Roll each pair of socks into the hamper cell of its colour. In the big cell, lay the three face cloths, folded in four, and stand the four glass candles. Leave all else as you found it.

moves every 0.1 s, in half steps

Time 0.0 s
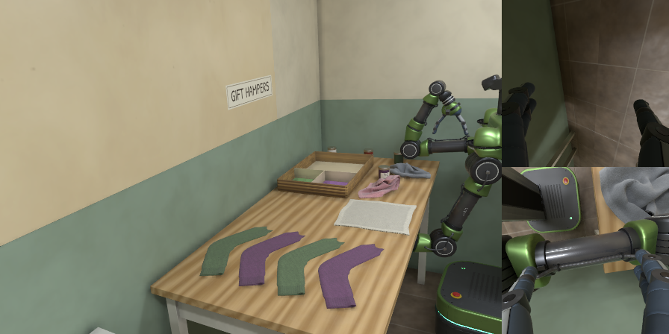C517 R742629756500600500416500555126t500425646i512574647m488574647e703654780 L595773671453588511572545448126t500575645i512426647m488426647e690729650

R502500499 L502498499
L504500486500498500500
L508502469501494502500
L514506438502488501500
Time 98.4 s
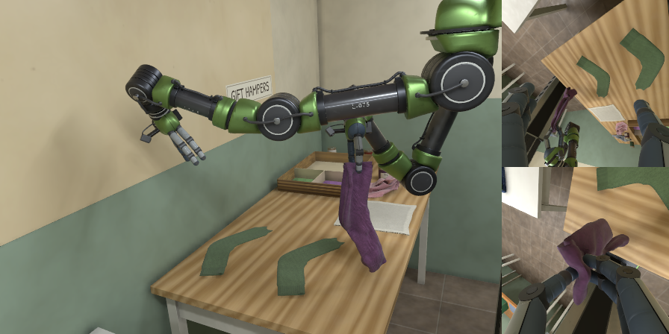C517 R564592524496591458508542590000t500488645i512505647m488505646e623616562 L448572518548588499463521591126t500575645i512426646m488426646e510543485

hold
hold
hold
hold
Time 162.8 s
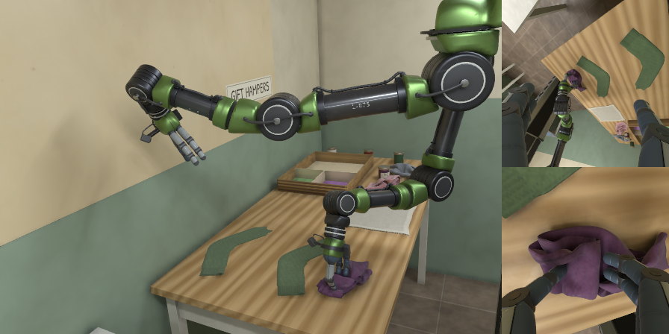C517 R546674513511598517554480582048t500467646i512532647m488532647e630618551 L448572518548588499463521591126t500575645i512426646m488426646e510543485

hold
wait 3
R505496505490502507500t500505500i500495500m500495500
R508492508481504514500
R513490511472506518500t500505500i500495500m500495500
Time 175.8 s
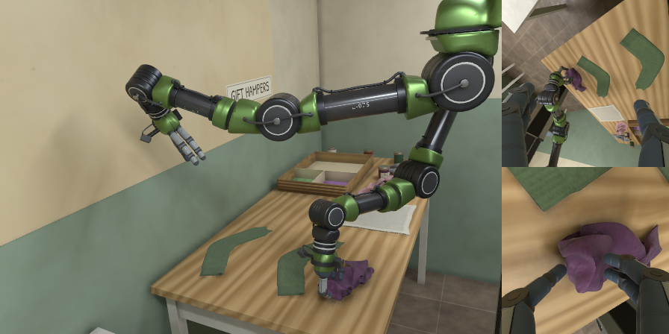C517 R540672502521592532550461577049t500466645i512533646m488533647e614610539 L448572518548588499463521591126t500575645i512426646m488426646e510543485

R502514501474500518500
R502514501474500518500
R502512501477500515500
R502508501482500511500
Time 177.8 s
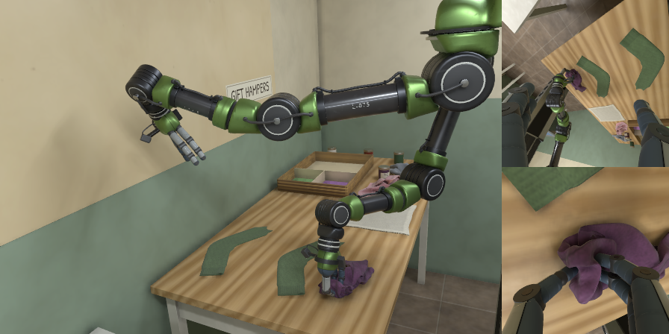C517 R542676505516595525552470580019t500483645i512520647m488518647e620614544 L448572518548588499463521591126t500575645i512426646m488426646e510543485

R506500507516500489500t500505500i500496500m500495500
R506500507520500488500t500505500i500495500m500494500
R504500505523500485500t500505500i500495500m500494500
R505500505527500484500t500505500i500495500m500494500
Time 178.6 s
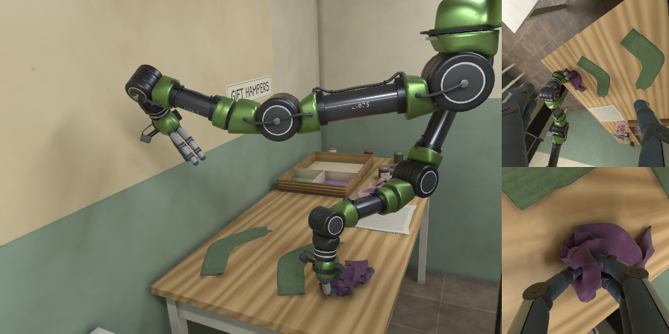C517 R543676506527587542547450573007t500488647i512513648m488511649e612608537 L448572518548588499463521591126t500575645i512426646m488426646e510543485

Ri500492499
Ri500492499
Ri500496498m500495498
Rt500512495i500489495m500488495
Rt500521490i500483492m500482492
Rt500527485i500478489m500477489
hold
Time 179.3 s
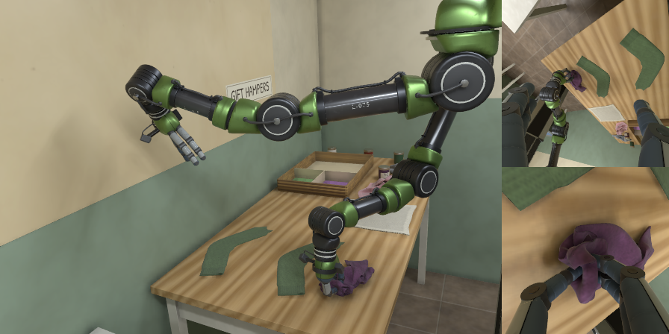C517 R543676506527587542547450573004t500489645i512510648m488510648e612608537 L448572518548588499463521591126t500575645i512426646m488426646e510543485

Rt500525486
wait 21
R502496501495500504500
R505490503488500508500
R506484507479500514500
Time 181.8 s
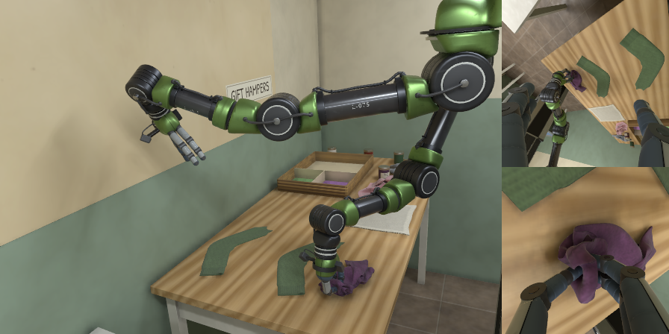C517 R543675506525589539548454574004t500489645i512510648m488510648e613609538 L448572518548588499463521591126t500575645i512426646m488426646e510543485

R508478508472500518500
R509474510467500522500
R511474511465500522500
R512476513463500523500
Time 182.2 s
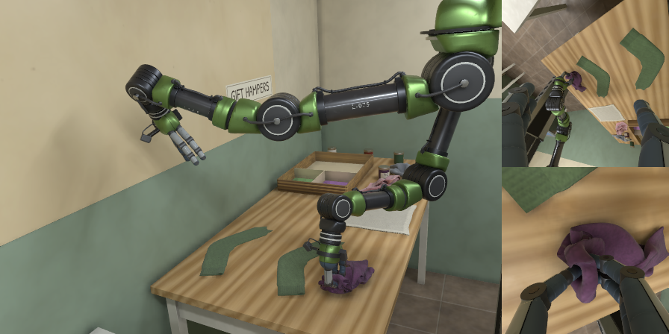C517 R544672507514596522553473581003t500489645i512509647m488510648e622615546 L448572518548588499463521591126t500575645i512426646m488426646e510543485

R512478513463502523500
R513482517463502523500
R515484517465504524500
R516486518465504524500
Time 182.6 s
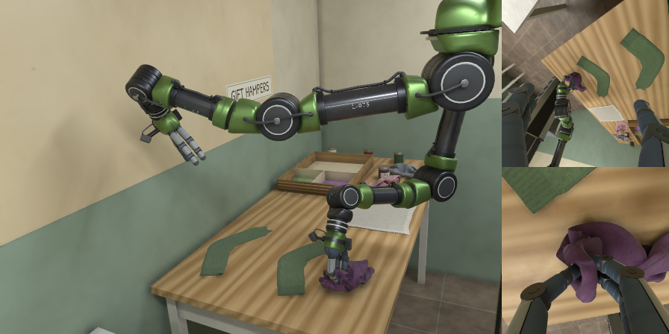C517 R545669509502600502555497583003t500489645i512508647m488510648e633619553 L448572518548588499463521591126t500575645i512426646m488426646e510543485

R516488520465504524500
R517488522463502525500
R517490522463502525500
R517494522463504525500
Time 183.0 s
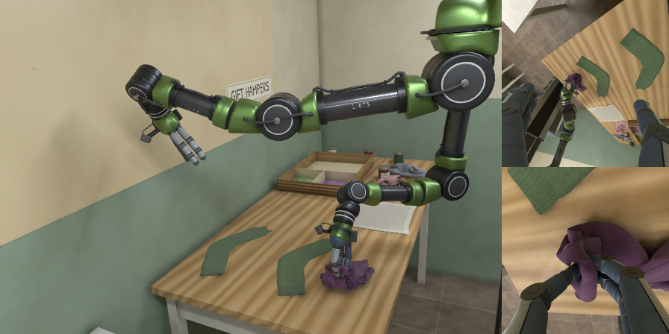C517 R547667512488598483555521581003t500489645i512508647m488510648e646622559 L448572518548588499463521591126t500575645i512426646m488426646e510543485

R519496522465504524500
R519502522465504524500
R519506524465504524500
R520508526465506524500
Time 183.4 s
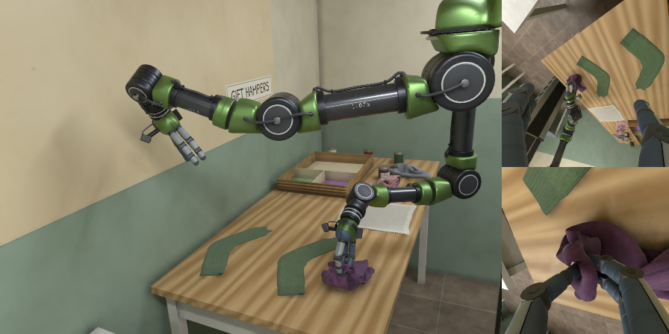C517 R550668515475590465553543573002t500489645i512508647m488509648e657622562 L448572518548588499463521591126t500575645i512426646m488426646e510543485

R520510526466506526500
R520512526466506526500
R519512524466506526500
R516510520471504523500
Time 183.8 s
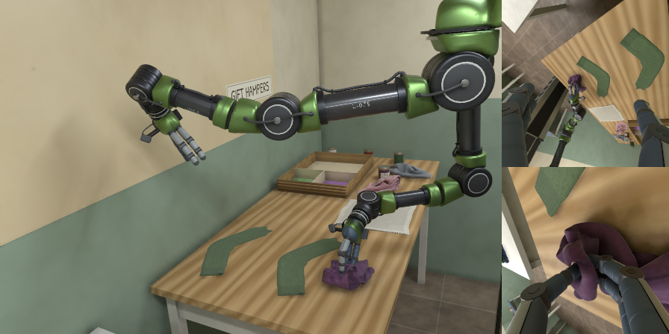C517 R552669518462578450547563562002t500489645i512508647m488509648e666621562 L448572518548588499463521591126t500575645i512426646m488426646e510543485

R513508517476504517500
hold
R504500507491502507500
hold
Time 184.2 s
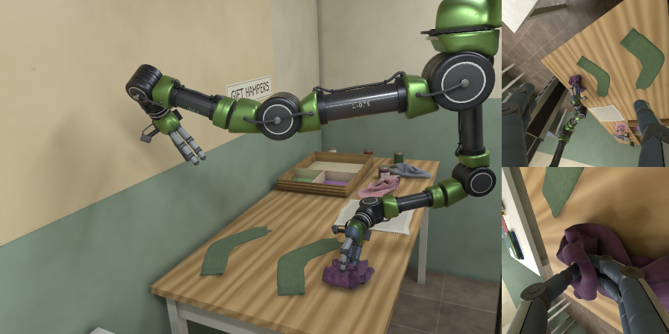C517 R553670520457571445544570556002t500489645i512507647m488509647e669621562 L448572518548588499463521591126t500575645i512426646m488426646e510542485

R502500501
hold
hold
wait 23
R504500499505500496500
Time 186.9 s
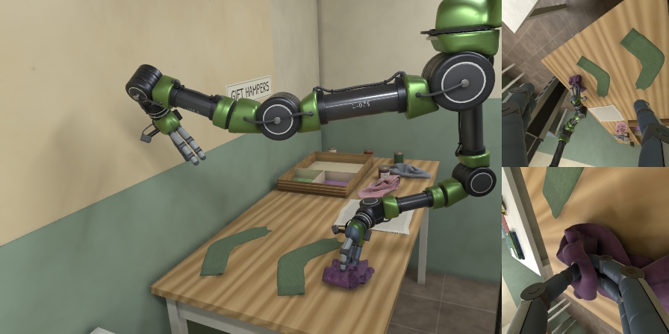C517 R553670520456571444544571556002t500489645i512507647m488509647e669621562 L448572518548588499463521591126t500575645i512426646m488426646e510542485

R504502499512500490500
R502504499522500483500
R502506501529500477500
R501508502534500474500
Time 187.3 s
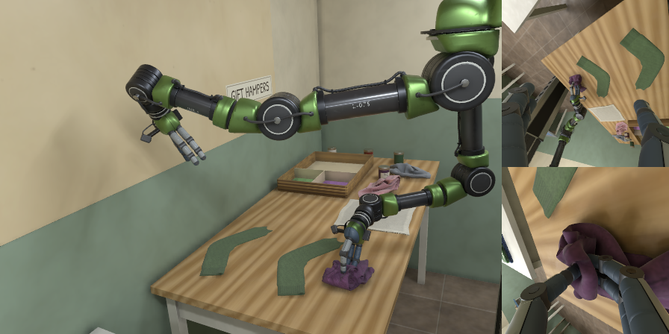C517 R553671520462579451549561562002t500489645i512507647m488509647e668621562 L448572518548588499463521591126t500575645i512426646m488426646e510542485

R501508502536500473500
R500508500538500473500
R500506500538500471500
R499504498538500471500
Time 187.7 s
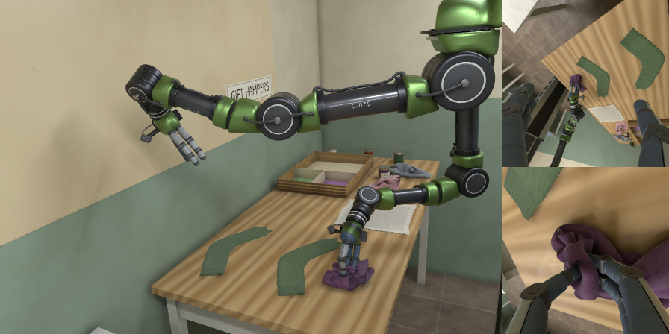C517 R554673520476592468556540573002t500490645i512508647m488509648e663622563 L448572518548588499463521591126t500575645i512426646m488426646e510542485

R499504498538502471500
R498504499538502473500
R498504499538502473500
R499504498533500476500
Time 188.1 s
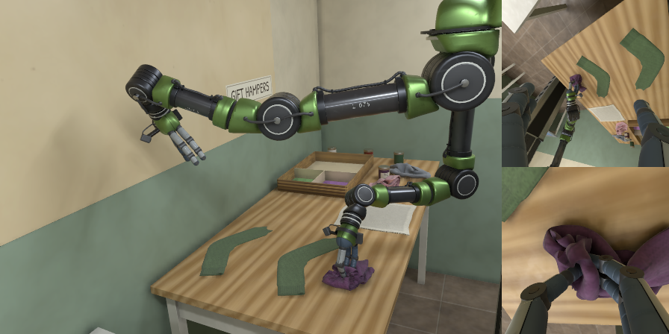C517 R553674520491599488561515578001t500490645i512508647m488509648e654622561 L448572518548588499463521591126t500575645i512426646m488426646e510543485

R502504499528500480500
R502504501517500487500
R502504501t500523488
hold
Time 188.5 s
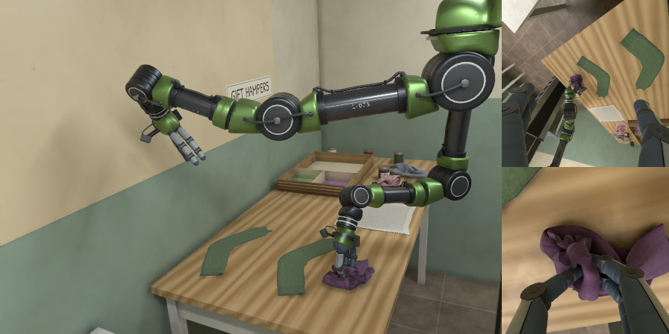C517 R553674520499600499562501579001t500491644i512508647m488510648e648622559 L448572518548588499463521591126t500575645i512426646m488426646e510543485

hold
hold
R502502501509500493500t500519490i500484491m500482490
R502502499518500484500t500502497i500500497m500499496
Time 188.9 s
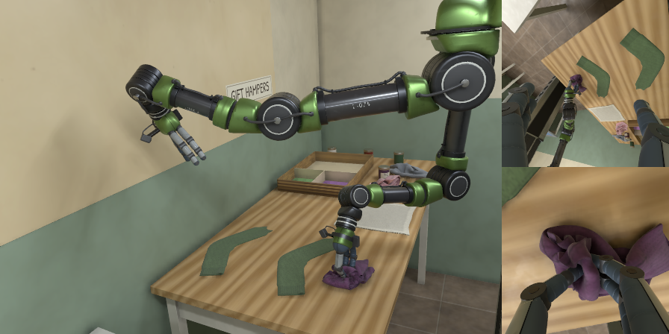C517 R553674520501600502562498579002t500491644i512509647m488510648e647622559 L449572518548588499463521591126t500575645i512426646m488426646e510543485

R501502498527500478500t500482501i500519499m500517498
R501500496532500474500t500474502i500520500m500519499
R501496498532500474500t500472502i500524500m500524500
R502496499531500477500t500477501i500513500m500514500
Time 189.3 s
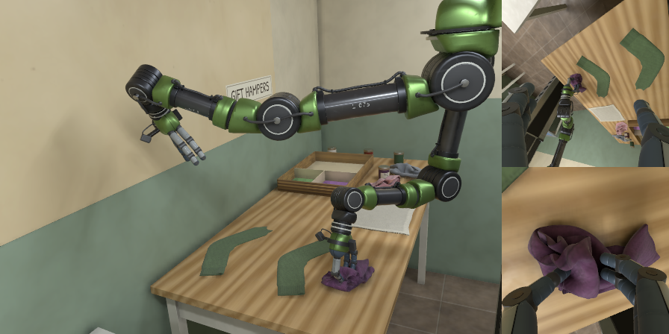C517 R553674520515597518560477576044t500470645i512531647m488531646e638620555 L448572518548588499463521591126t500575645i512426646m488426646e510543485

R502496501528500480500t500483500m500507500
R504498501524500481500t500486500m500501500
R505500503518500484500
R505502505515498487500t500490501
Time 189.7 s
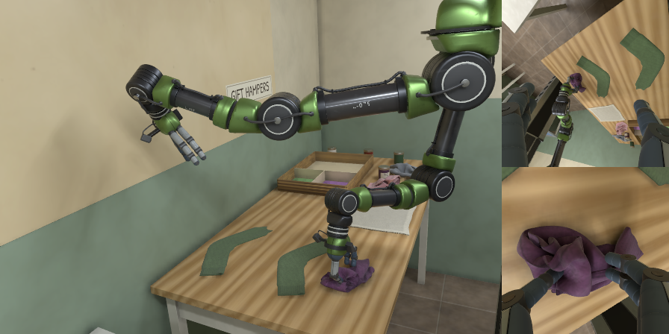C517 R554672521524592530558462572055t500462644i512534646m488534646e631618551 L449572518548588499463521591126t500575645i512426646m488426646e510543485

R506502507512498490500
R508502506t500493502
R508504508
R511504509503500497500t500496502
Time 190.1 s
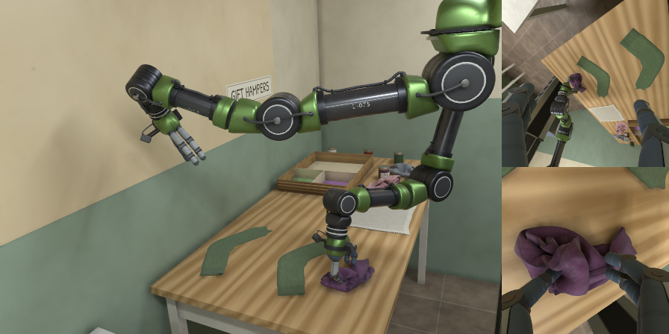C517 R554671521526591533556458571058t500459645i512534646m488534646e629618550 L448572517548588499463521591126t500575645i512426646m488426646e510543485

R511504509t500498501
R511504511t500499501
Rt500501501
R511504509t500502501
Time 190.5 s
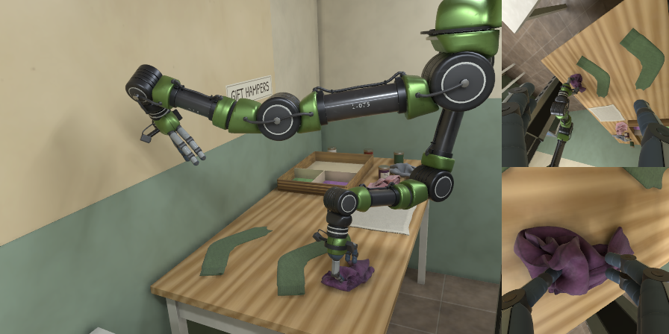C517 R555671522526590534556457571057t500460646i512534646m488534646e629618550 L448572518548588499463521591126t500575645i512426646m488426646e510543485

R511502509t500502501
R509502510t500502500
R509502510t500502500
R508502508t500502500
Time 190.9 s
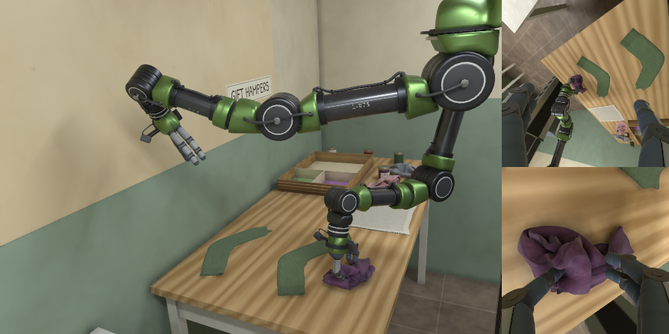C517 R556671523527590534556457571054t500463646i512534646m488534646e630618551 L448572518548588499463521591126t500575645i512426646m488426646e510543485

Rt500502500
hold
hold
hold
R503492503498500501500t500505499i500496500m500496500
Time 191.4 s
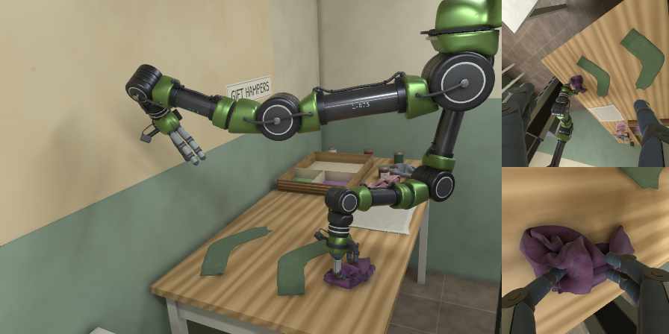C517 R556671524527590534556457571052t500465646i512534646m488534646e631618551 L448572518548588499463521591126t500575645i512426646m488426646e510543485

R503484503495500504500t500506499i500495500m500495500
R503472503490500507500
R505462503486500510500t500505500i500495500m500495500
R508456506485500513500i500495500m500495500
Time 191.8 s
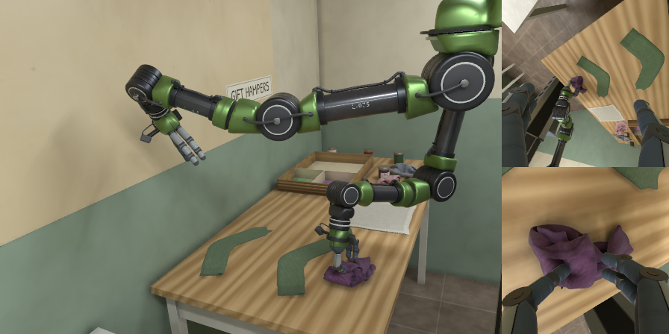C517 R556667524523593529557463573039t500472645i512529646m488528646e633619552 L448572518548588499463521591126t500575645i512426646m488426646e510543485

R511456511483500515500t500504499i500496499
R517460518480502516500t500501500i500498500
R523464523476502519500t500504499i500497499m500497499
R527466528476502519500t500499500i500501500m500500501
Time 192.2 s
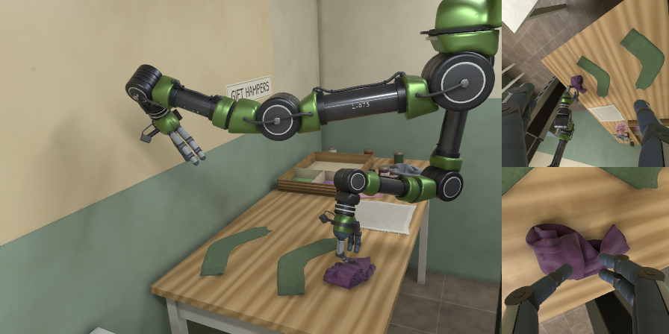C517 R558661526515597518561477576032t500475645i512525646m488525646e640621556 L448572518548588499463521591126t500575645i512426646m488426646e510543485

R529470529476504519500t500499501i500500501m500500501
R531472531476504519500t500498501
R531474531478504519500
R527478528482502516500
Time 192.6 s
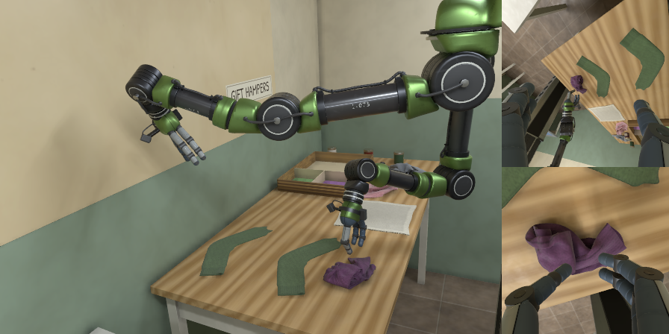C517 R563656531504600505564493577035t500473645i512526647m488525647e652622561 L448572518548588499463521591126t500575645i512426646m488426646e510543485

R520482521485502513500
R514488513
hold
hold
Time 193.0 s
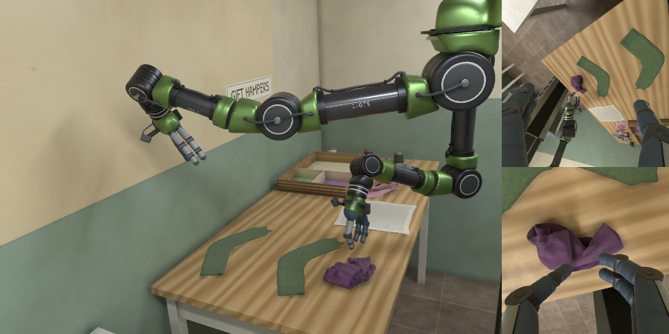C517 R565654533500600500564500576035t500473645i512526647m488525647e658622562 L448572518548588499463521591126t500575645i512426646m488426646e510542485

hold
hold
R504506501
R504514501500502500500
R506524498
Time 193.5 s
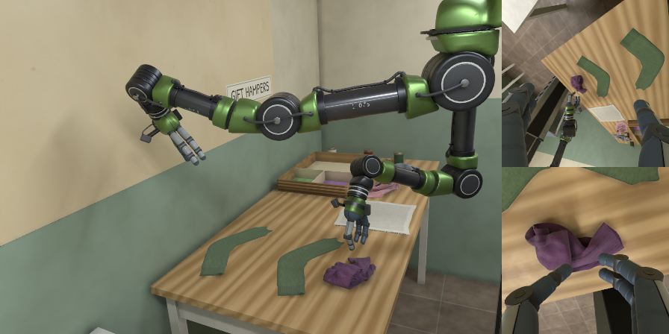C517 R565656533500600500565500576035t500473645i512526647m488525647e658622562 L448572518548588499463521591126t500575645i512426646m488426646e510543485

R507530496500504500500
R509534495
R509536493498504501500
R509538495498504501500
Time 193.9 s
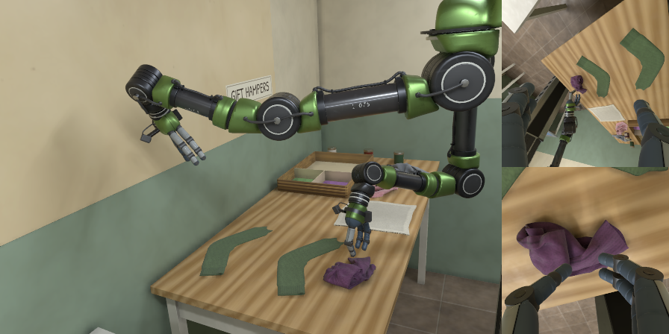C517 R566661532500600500566500575035t500473646i512526647m488525647e660622563 L448572518548588499463521591126t500575645i512426646m488426646e510543485

R509538493500504500500
R509540495500504500500
R507538496501504502500
R506540498
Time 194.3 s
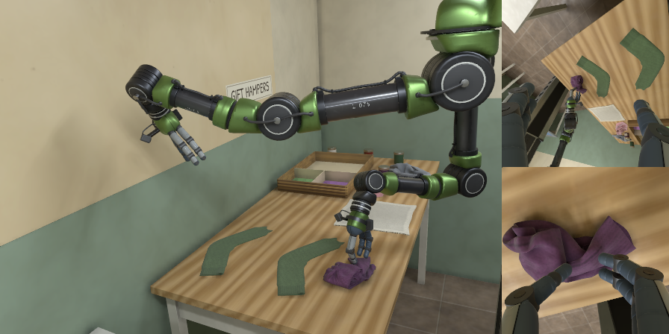C517 R567668531500600500568500573035t500473646i512526647m488525647e662622563 L448572518548588499463521591126t500575645i512426646m488426646e510543485

R506538498
R504540499
R504538499
R502534499
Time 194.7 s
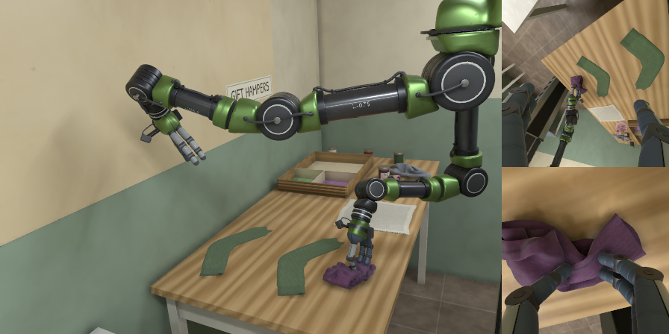C517 R567674531500600500568500573035t500473645i512525647m488525647e663622564 L448572518548588499463521591126t500575645i512426646m488426646e510543485

R502526501
R502516501
Rm500500499
hold
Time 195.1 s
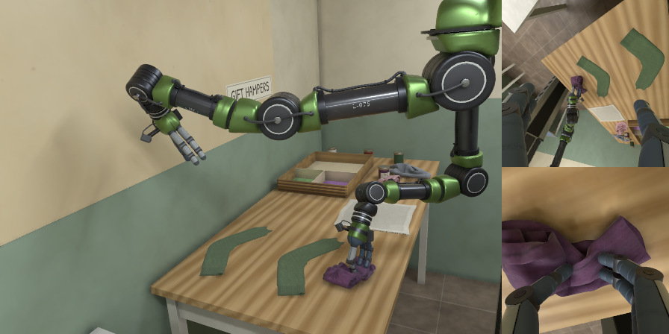C517 R567676531499600500568501573033t500475645i512525647m488525646e663622564 L449572518548588499463521591126t500575645i512426646m488426646e510542485

hold
Rt500498501i500500499
hold
hold
Rt500497501
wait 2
Rt500504501i500497501m500496501
hold
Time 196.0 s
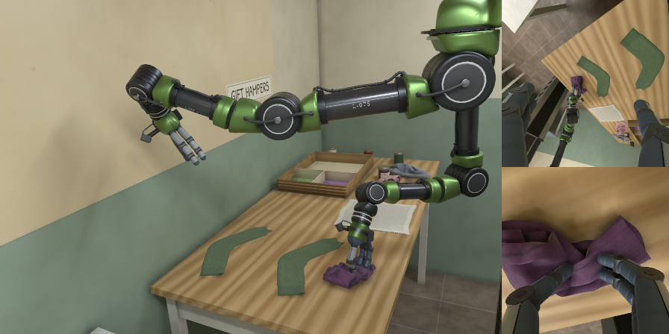C517 R567676531499600499568501573031t500476645i512524646m488524647e664622564 L449572518548588499463521591126t500575645i512426646m488426646e510542485

Rt500504500i500496500m500495500
R504506501501500498500t500505500i500495500m500494500
Rt500505500i500495500m500494500
Rt500505500i500495500m500494500
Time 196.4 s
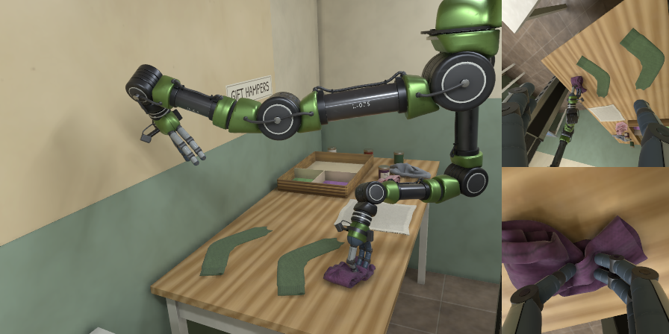C517 R566676531499600499568501573022t500479646i512520647m488518647e663622564 L448572518548588499463521591126t500575645i512426646m488426646e510542485

Rt500499500i500495500m500494500
Rt500499500i500495500m500494500
Ri500495500m500494500
Ri500494500m500493499
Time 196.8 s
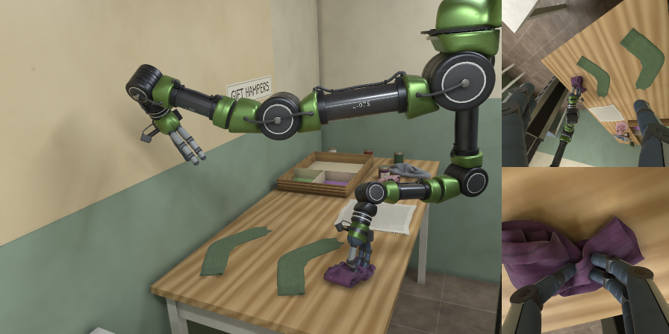C517 R567676531499600500568501573018t500479645i512516647m488512647e663622564 L449572518548588499463521591126t500575645i512426646m488426646e510542485

Ri500494499m500493499
Ri500494499m500493499
Ri500494500m500494500
Ri500495500m500494500
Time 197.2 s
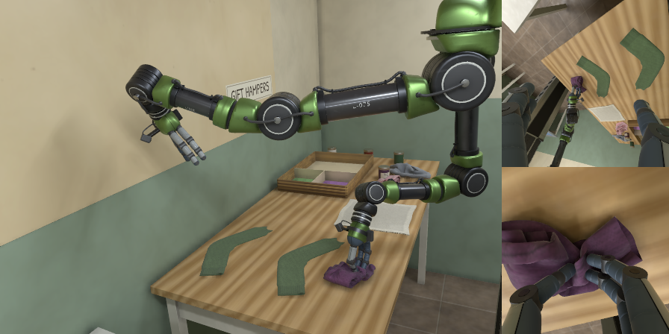C517 R567676531499600500568501573012t500479645i512510647m488506647e663622564 L448572518548588499463521591126t500575645i512426646m488426646e510542485

Ri500495500m500494499
Ri500494500
Ri500494500m500496499
Ri500494499
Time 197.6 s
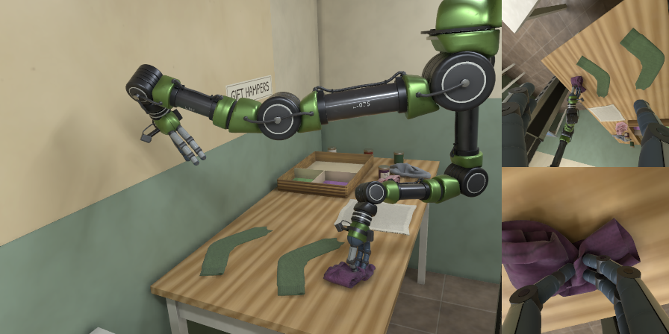C517 R567676531499600500568501573008t500478645i512505647m488503647e663622564 L449572518548588499463521591126t500575645i512426646m488426646e510542485

Rt500505499i500496498m500495498
Rt500514495i500490494m500488494
Rt500522490i500484491m500482490
Rt500523489i500484491m500482489
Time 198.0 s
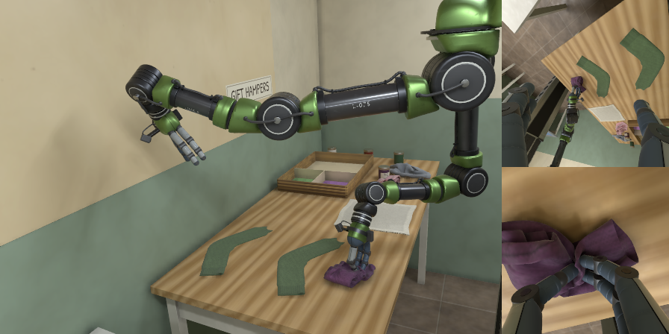C517 R567676531500600500568500573000t500484643i512500645m488500646e663622564 L448572518548588499463521591126t500575645i512426646m488426646e510542485

Rt500520491
Rm500482490
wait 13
R501490498498500501500
R498476492497500503500
R492456486495500505500
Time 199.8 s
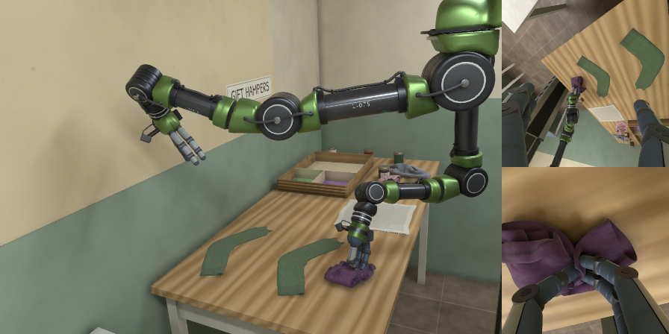C517 R566675530499600499568501573000t500485642i512500644m488499646e663622564 L448572518548588499463521591126t500575645i512426646m488426646e510542485

R486438481493500506500
R483424478491500507500
R481420476490500509500
R480418474490500509500
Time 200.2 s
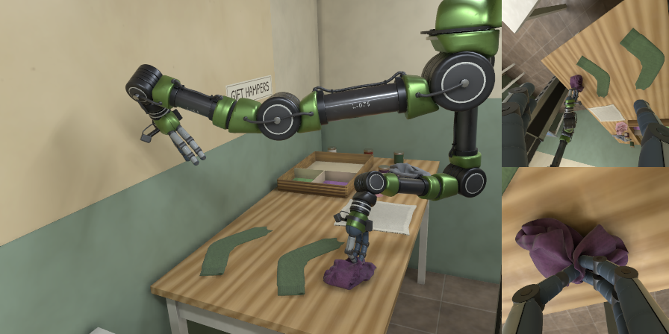C517 R564665527496600495568506573000t500485642i512500645m488499646e662622563 L448572518548588499463521591126t500575645i512426646m488426646e510542485

R480418474490500509500
R480418472492500508500
R480420472492500508500
R479422471490498509500
